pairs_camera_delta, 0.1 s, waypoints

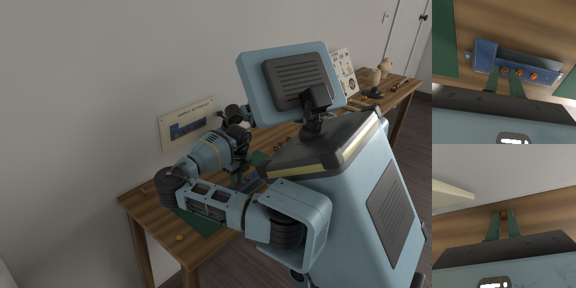R 22 4 1501, -26 63 73, 71 -39 59, 15. L 80 148 1192, 1 85 53, 71 -38 59, 22. Base. Camera 1623, -1 -84 -53

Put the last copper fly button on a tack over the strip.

R: position x=+0 y=-1 z=-1 grip=-15 | L: position x=+0 y=+0 z=+0 rotation rx=+0.1 ry=-0.1 rz=-0.1 grip=-22 | base forward=+0 left=+0 turn_left=+0.0
